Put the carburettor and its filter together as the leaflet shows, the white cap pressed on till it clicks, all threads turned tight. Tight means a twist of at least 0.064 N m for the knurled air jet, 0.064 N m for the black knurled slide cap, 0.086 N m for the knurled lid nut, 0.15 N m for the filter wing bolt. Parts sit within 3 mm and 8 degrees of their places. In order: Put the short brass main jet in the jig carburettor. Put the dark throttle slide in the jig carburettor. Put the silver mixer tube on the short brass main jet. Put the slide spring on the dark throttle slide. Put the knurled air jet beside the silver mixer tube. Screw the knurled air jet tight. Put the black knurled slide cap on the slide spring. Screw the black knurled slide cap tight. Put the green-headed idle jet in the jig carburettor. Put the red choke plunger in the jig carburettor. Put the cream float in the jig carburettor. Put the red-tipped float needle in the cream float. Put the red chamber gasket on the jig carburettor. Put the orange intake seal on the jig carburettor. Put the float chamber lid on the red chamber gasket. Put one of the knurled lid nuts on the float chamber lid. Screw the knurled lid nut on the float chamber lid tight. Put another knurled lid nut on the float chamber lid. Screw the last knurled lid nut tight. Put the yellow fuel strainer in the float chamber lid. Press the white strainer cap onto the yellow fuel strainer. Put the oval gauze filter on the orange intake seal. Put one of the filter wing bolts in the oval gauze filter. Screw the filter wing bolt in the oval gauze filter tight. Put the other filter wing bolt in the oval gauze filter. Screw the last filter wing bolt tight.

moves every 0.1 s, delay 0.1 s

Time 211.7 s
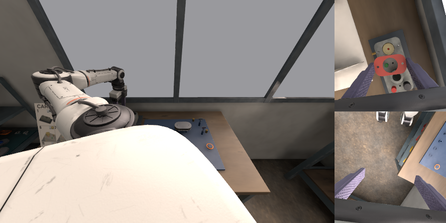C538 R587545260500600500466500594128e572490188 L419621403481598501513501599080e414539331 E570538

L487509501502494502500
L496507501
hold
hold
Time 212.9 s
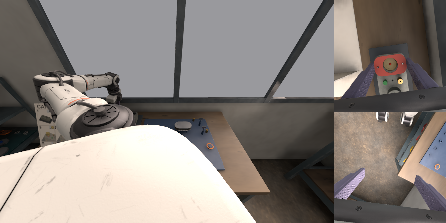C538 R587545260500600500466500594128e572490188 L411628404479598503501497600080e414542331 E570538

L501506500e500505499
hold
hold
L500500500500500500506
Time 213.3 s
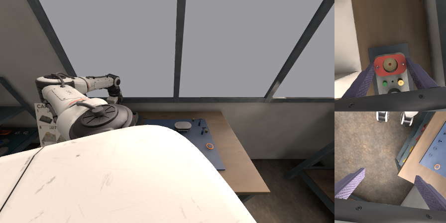C538 R587545260500600500466500594128e572490188 L411630404479598503501497600080e414543331 E570538

hold
hold
hold
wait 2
L501494500
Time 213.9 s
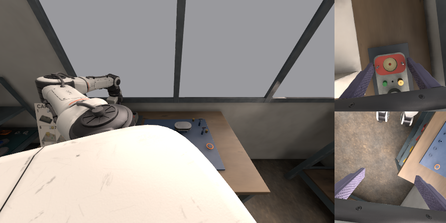C538 R587545260500600500466500594128e572490188 L411630404479598503501497600086e414543331 E570538

L504487499
L515480494
L526475491499500499500
L536477487499500498500
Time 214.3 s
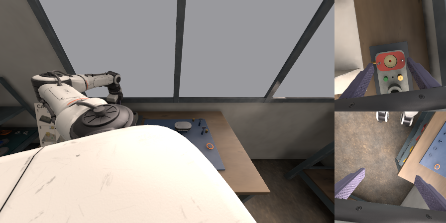C538 R587545260500600500466500594128e572490188 L414625403479598504501497600086e413541329 E570538

L543481485500500498464
L547485484500500498500e500498500
L548489482499500497500
L548492482
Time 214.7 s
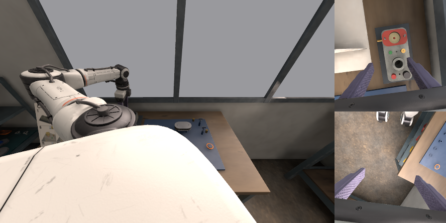C538 R587545260500600500466500594128e572490188 L432615397481598504501497600086e412537328 E570538

L549493482499500498500
L550495483499500497500
L549496483e510503513
L549498482499500498500e513505516
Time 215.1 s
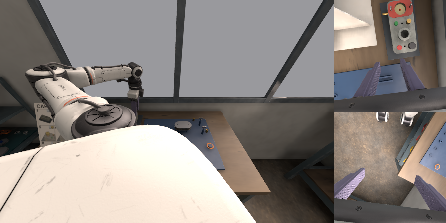C538 R587544260500600500466500594128e571490188 L454612389485599503501497600050e414536331 E570538

L549499482499500498500e516505518
L549500482499500497500
L550500482
L549500482499500498500
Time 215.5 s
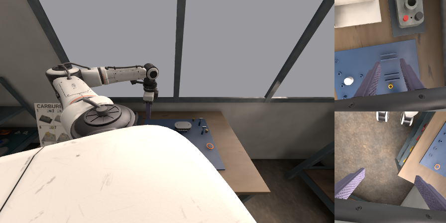C538 R587545260500600500466500594128e572490188 L476611380487599502501498600050e421538339 E570538

L549502482499500498500
L549503482500500497500
L549503482
L549504483499500498500
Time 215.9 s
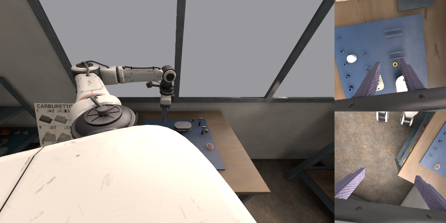C538 R587545260500600500466500594128e572490188 L498612372490600502501498600050e433539348 E570538

L549506483499500497500
L549507482
L548507482500500498500
L548508483500500497500
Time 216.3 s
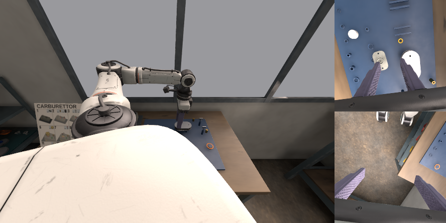C538 R587545260500600500466500594128e572490188 L520614364493600501501499600050e450541356 E570538

L548510483e542502510
L548512483500500497500e544502506
L548514483e544504503
L545518483499501498500e543507500
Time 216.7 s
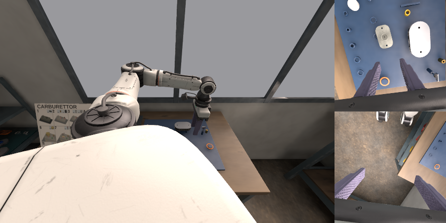C538 R587545260500600500466500594128e572490188 L541619356496600501500499600050e470543360 E570538

L543521484499501497500e539507498
L536526487500500497500
L528527491
L515523495
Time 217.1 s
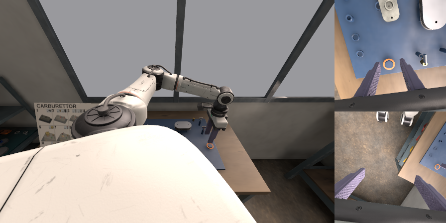C538 R587544260500600500466500594128e571490188 L560628349499600500501500600050e488545359 E570538

L504516498
L500508500
L500502500500500499500
hold
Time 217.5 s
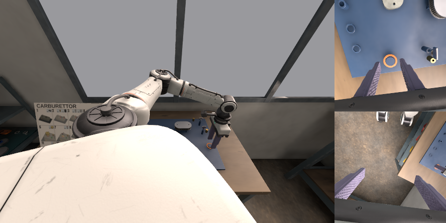C538 R587544260500600500466500594128e571490188 L564636348499600500501500600050e493548358 E570538

hold
L499504501
L499509501
L499512500
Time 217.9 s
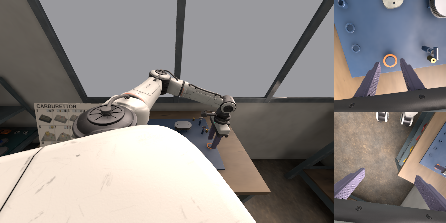C538 R587544260500600500466500594128e571490188 L564636348500600500501500600050e492549358 E570538

L500513500
L500511500
L500507500
L500503500
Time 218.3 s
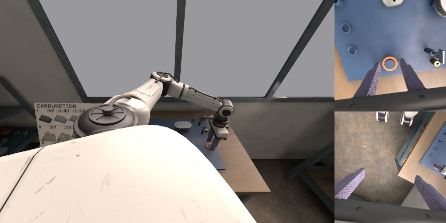C538 R587544260500600500466500594128e571490188 L564642348500600500501500600050e493551358 E570538

hold
L500500500500500500497
L500500500500500500496
hold
L500500499500500500497
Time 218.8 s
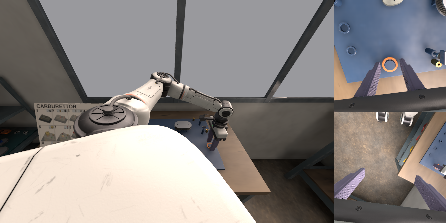C538 R587544260500600500466500594128e571490188 L564642348500600500501500600046e493551358 E570538

hold
L500500500500500500497
hold
L500500500500500500497
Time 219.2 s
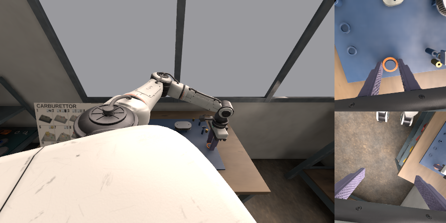C538 R587544260500600500466500594128e571490188 L564642348500600500501500600040e493551358 E570538

hold
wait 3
L500494500
L498487501
L487481506
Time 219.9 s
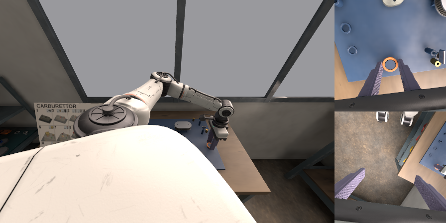C538 R587544260500600500466500594128e571490188 L564640348500600500501500600039e493551358 E570538

L474478511
L464479515
L457483518
L454486519
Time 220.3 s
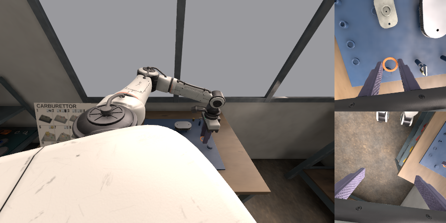C538 R587544260500600500466500594128e571490188 L551632353500600500501500600039e481547360 E570538

L453488520
L453489520
L453491519
L454492519499499500500
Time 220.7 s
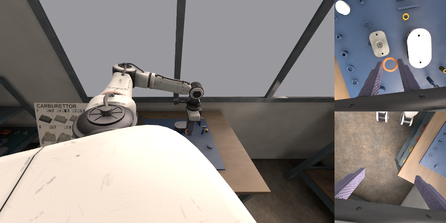C538 R587544260500600500466500594128e571490188 L530626362500600500501500600039e459543359 E570538

L454492520
L453493520500500501500
L452493520
L453494520
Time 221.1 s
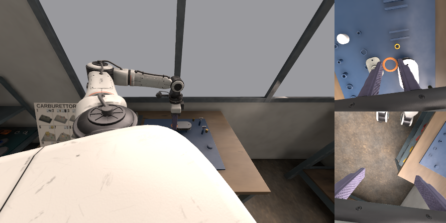C538 R587544260500600500466500594128e571490188 L509623371500600500500500600039e440539352 E570538

L453495520
L452495520e473497480
L452495520e474499479
L453496520500499500500e479497481
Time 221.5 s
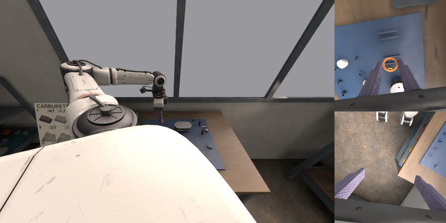C538 R587545260500600500466500594128e572490188 L488621380500600500500500600039e426537343 E570538

L453497520e483497483
L453497520e486498485
L453497520e488500487
L452498520
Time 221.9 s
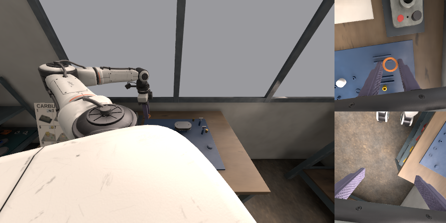C538 R587544260500600500466500594128e571490188 L467619389501600499500501600039e418535335 E570538

L452500520
L453501520
L454502520
L457505518
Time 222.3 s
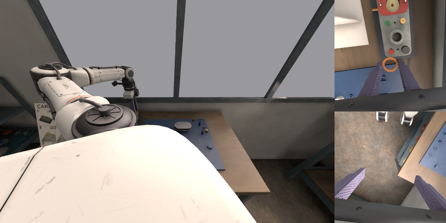C538 R587545260500600500466500594128e572490188 L446619398501600499500501600039e415536332 E570538

L463508516501499501500
L478510510
L491511504
L498507501
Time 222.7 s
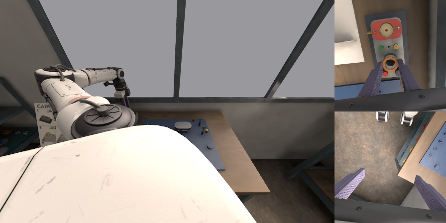C538 R587545260500600500466500594128e572490188 L432623404501600500499500600039e416538333 E570538

hold
hold
hold
L500502500
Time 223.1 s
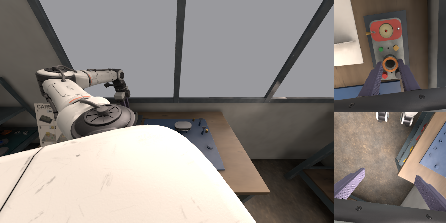C538 R587545260500600500466500594128e572490188 L432624404500600500499500600039e416539333 E570538

L500505500
L500505500
L500504500
hold
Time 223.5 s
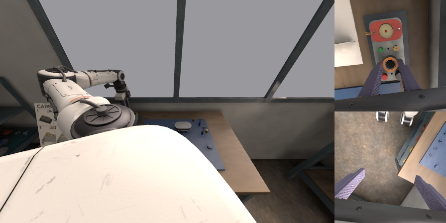C538 R587545260500600500466500594128e572490188 L432626404500600500499500600039e416539333 E570538

hold
hold
L500501500500500500507
hold
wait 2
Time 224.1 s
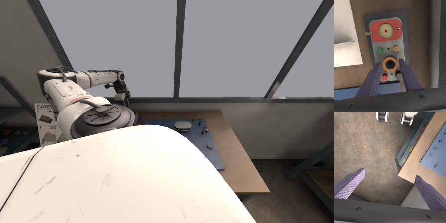C538 R587545260500600500466500594128e572490188 L432626404500600500499500600046e416539333 E570538

hold
hold
L502495499
L506490497
L518490491499500500500
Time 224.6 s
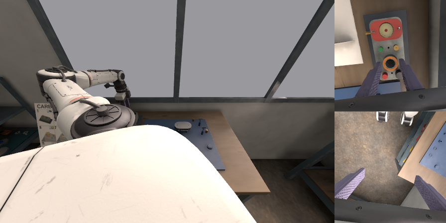C538 R587545260500600500466500594128e572490188 L433625404500600500499500600046e416539333 E570538

L531492483499499500490e496497495
L540495479499499500500
L544498477499499500500
L546500475498498500500
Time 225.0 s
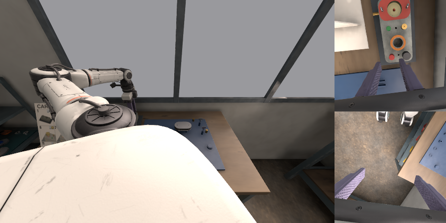C538 R587545260500600500466500594128e572490188 L447622396500600499498501600045e415537331 E570538

L546501475
L546502475498499499500
L546503475498498499500e509504511
L545504476
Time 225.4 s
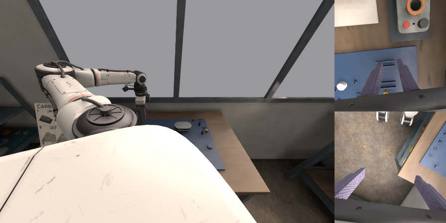C538 R587545260500600500466500594128e572490188 L468623385500600497495503600036e417535334 E570538

L546504476498499499500
L546505476
L546505476499498500500
L545505476498498500500
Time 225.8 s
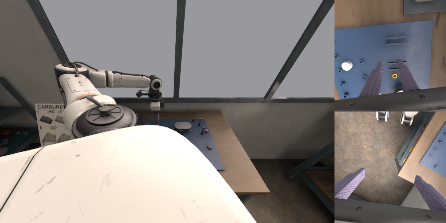C538 R587546260500600500466500594128e572490188 L488625374500600496493504600036e423537341 E570538

L545506475e526508520
L545508475499499499500
L544509476499498499500
L540511478498498500500
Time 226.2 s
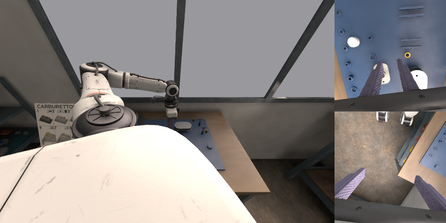C538 R587545260500600500466500594128e572490188 L508628363500600494491506599036e436539350 E570538

L534513481
L521513488
L508511495500499499500
L502506499
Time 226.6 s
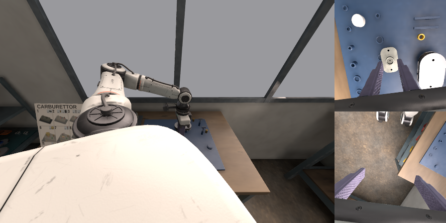C538 R587545260500600500466500594128e572490188 L520633355500600492489508599036e449542356 E570538

L500502500
hold
L500500500
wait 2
L500505500499500500500
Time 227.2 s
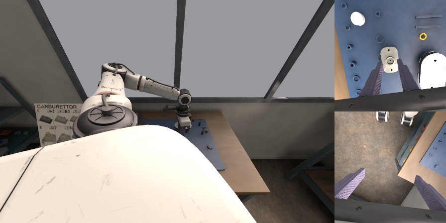C538 R587545260500600500466500594128e572490188 L521634355500600492489508599036e450542356 E570538

L500510500498500500500
L500514499498500500500
L500515499498501500500
L500512499
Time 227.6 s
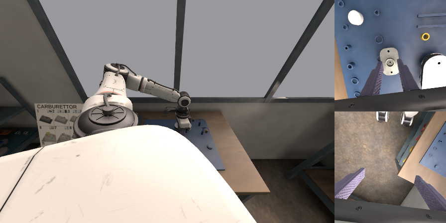C538 R587545260500600500466500594128e572490188 L521639355500599490489510599036e451542357 E570538

L500507499
L500503499
hold
hold
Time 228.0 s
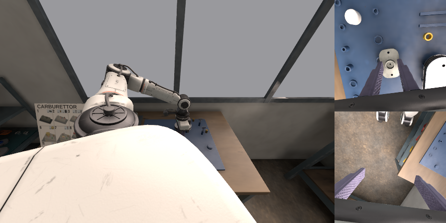C538 R587545260500600500466500594128e572490188 L521642355500599489489511599036e453543357 E570538

L500500500500500500496
hold
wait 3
L500500500500499500496
hold
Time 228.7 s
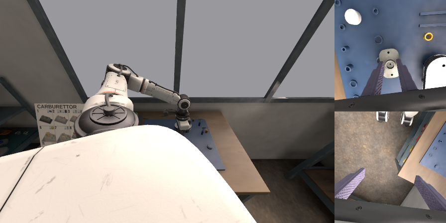C538 R587545260500600500466500594128e572490188 L521642355500599489489511599032e453543357 E570538

L500500500500500500496
hold
L500500500500500500496
hold
L500500500500500500496
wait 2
L499494501
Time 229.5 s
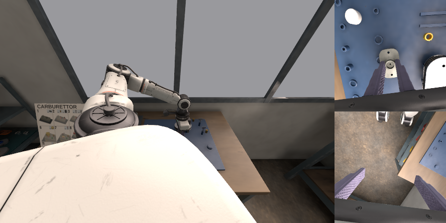C538 R587545260500600500466500594128e572490188 L521642355500599489489511599026e453543357 E570538

L496487503500498500500
L487480507500493500500
L476475511501488501500
L465476516501485502500
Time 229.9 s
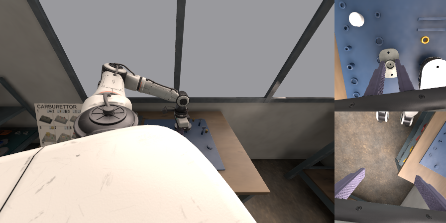C538 R587545260500600500466500594128e572490188 L518637356501599489484511598026e448541356 E570538

L458479519501483502500e464495481
L456483520501483502500e463498478
L455486520501483502500e467496477
L454487520501482502500
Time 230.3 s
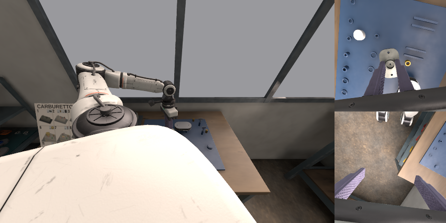C538 R587545260500600500466500594128e572490188 L501627364501600491460508591026e432539347 E570538

L453488520501482502500
L453490520501483502500
L453491521502483502500
L454492521502483502500e483497480
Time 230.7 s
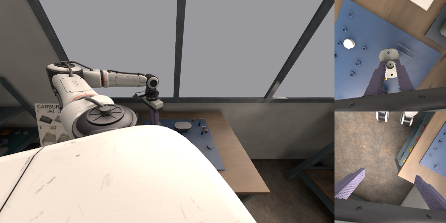C538 R587545260500600500466500594128e572490188 L480622374501600493436506577026e420536337 E570538

L454492521501483502500e486500483
L453493521501483501500
L452494521501483501500
L453495520502483502500
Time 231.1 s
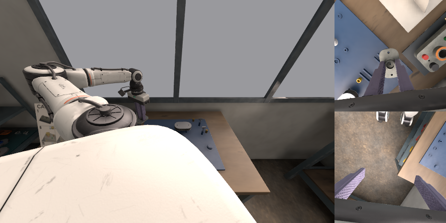C538 R587545260500600500466500594128e572490188 L459618383501600495418504557026e413535329 E570538

L453496521502483502500
L452497521502483501500
L452497521502483501500
L453498521502483501500
